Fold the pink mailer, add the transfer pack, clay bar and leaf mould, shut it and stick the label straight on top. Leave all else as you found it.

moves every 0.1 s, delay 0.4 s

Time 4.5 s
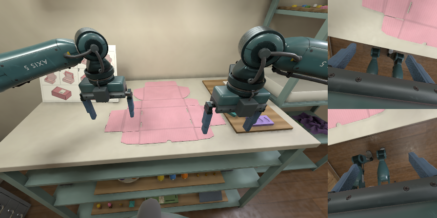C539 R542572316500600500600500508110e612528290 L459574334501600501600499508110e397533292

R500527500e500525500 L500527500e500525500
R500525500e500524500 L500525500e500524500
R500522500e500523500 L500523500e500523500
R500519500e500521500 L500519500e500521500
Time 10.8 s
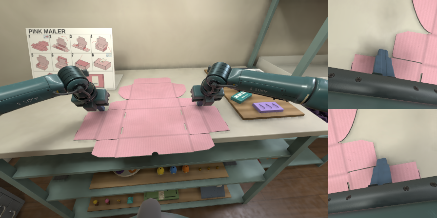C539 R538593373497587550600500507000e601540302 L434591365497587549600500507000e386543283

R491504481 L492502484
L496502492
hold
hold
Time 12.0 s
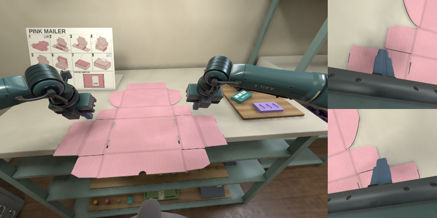C539 R531586361492590542599511497000e601538301 L433584345500590544600497506000e376540271

R498500512485518519500 L540500461490501494500e510497513
R498499513485518520500e498506501 L540500461490502494500e512496515
R498499513485518520500e497509502 L540499462491502494500
R499499514485518520500 L540499462491501494500
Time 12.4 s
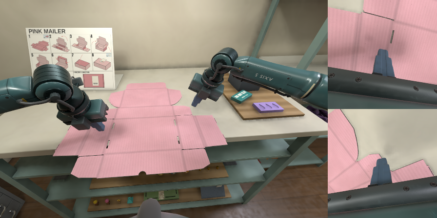C539 R530587366474593525588534466000e600541302 L450584329508595532599490504000e379540275

R498499514485518519500 L538501464491501494500
R498497515485518519500 L534504467492501494500
R498498514485518520500 L523514478494501496500
R499497515485518520500e499508498 L511522489e505509504
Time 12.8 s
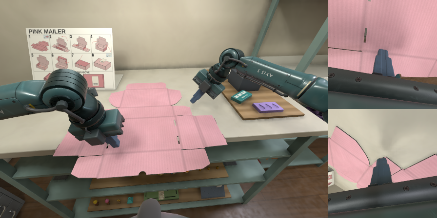C539 R529586372453587514563545437000e599544302 L466584312517597518598482504000e384538281

R499497516485518520500e496513500 L503523497
R499497516485518519500 L500519499
R499499516485518519500 L500516500
R500496517485518520500 L500515500
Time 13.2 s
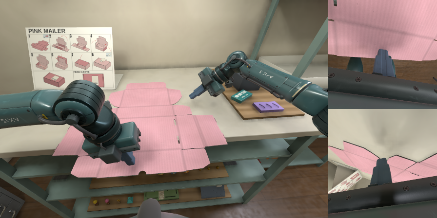C539 R529585378433573512530542414000e597550303 L478588301523597508597477505000e391541288

R500496517485518520500 L500509500
R500499517486517519500 L500504500
R496509514489513515500
R490519511492508510500
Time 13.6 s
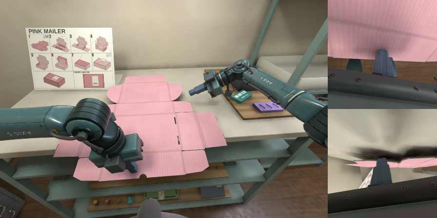C539 R529584385418555517496525403000e596555303 L479596300523597508597476505000e391545288

R481516508496503505500
R475507506
R472499505501498500500
R474499504 L500499500
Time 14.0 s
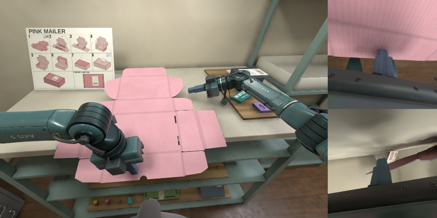C539 R528586391411538527472503404000e594562303 L479597301523597508597476505000e391546288

R484500503 L500495500
R495501501 L500488500
L500477501
L500468503501500500500
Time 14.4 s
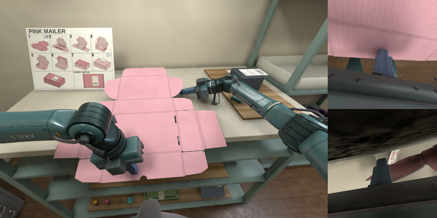C539 R517589393410536526472500404000e586564306 L479597301523597508597476505000e391546288

L499470515506501499500
L497477531512501498500
L496487547518501498500
L495493556522502497500
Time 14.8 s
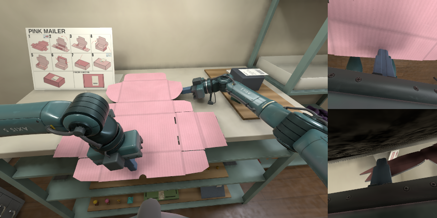C539 R515589394410536526472500404000e583564307 L479590301523597508597476505000e391544288

L495496559524502497500e493504494
Re500500500 L495498556524501497500e494506494
L497506539517501498500
L498517520509501499500
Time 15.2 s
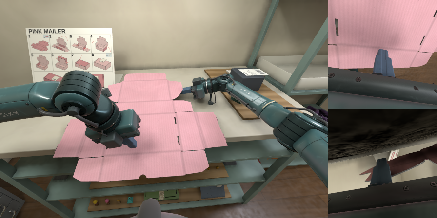C539 R515589394410536526472500404000e583564307 L478582315526593526596473498000e390539287

L499522507
L500522502
L500519500
L500516499
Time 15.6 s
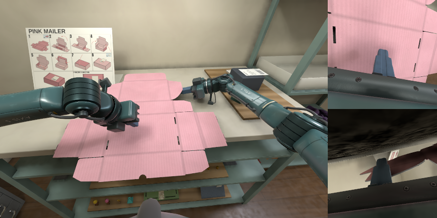C539 R515589394410536526472500404000e583564307 L476583334530581550595472489000e388542285

L500511498
L500509498
L500509498498500500500
hold
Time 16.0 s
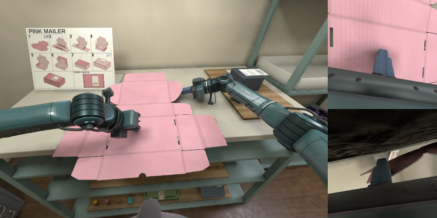C539 R515589394410536526472500404000e583564307 L476590336530580552595471488000e388547284

R498499500499499500500
R488495494500495500500
R478490488502491500500 L500510498
R477484486511488498500
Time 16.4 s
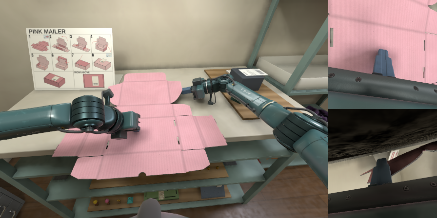C539 R515589394410536526472500404000e583564307 L476590336531579553595471488000e387548284

R484479488520488497500
R489476489526488497500
R490475488529488497500
R493476486530488497500
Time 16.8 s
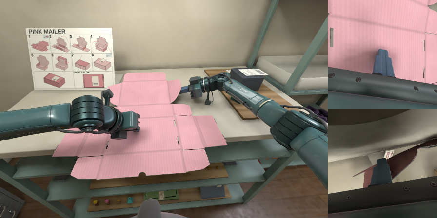C539 R510586391409536519480503402000e581563308 L476590336531579553595471488000e387548284

R495477484529488497500 L502510499498500500500
R497476480526490498500
R498475476522492499500
R500474468513495499500
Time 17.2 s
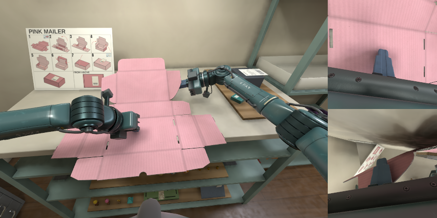C539 R506576387407533518497540408000e584562307 L475590336530579553595471488000e387548284

R501473461506497500500e531491484 L502510498
R502476456
R502482454
R503491452
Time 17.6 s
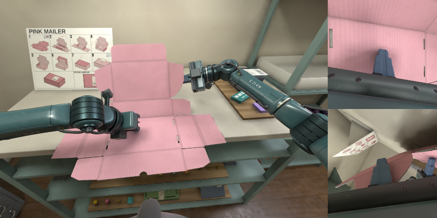C539 R506566378406530517509569428000e591563304 L475590336530579553595471488000e387548284

R503497452
R504504451
R503509455
R502508472
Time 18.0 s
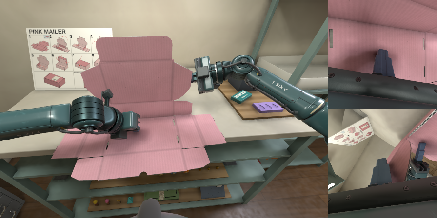C539 R507557360406530517510571430000e605559296 L476590336530579554595471488000e387548284

R500503493
R498497523
R496494545e477500528
R496497556
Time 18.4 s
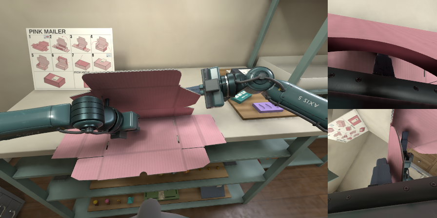C539 R509559340406530517510571430000e616558284 L476590336530579554595471488000e387548284

R496504557
R496513556
R496521554499501500500 L502510499496500500500
R497529549493503500500 L502511499490501499500
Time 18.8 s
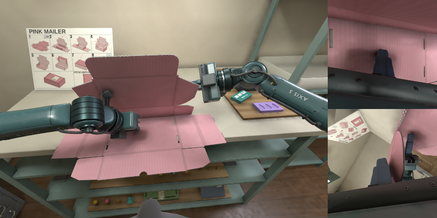C539 R508557351406530516510571430000e613559288 L476590336530579554595471488000e387548284

R499534544486505501500 L502512500484501497500
R509533535483507501500 L502513501480501496500
R522526525484506501500 L503513502480501496500
R539514516490504500500 L503513502481501496500
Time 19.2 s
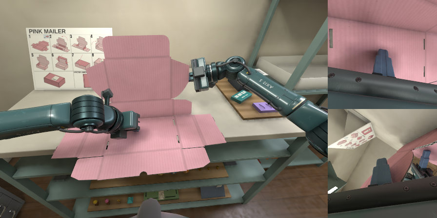C539 R506563373406530516510569429000e598561300 L476590336530580552595471489000e387548284

R549505509497501499500 L503513503481501496500
R545505500504496496500 L503512503481501496500
R531510491510489492500 L503512503483500496500
R517514484515483488500 L503511502489500497500
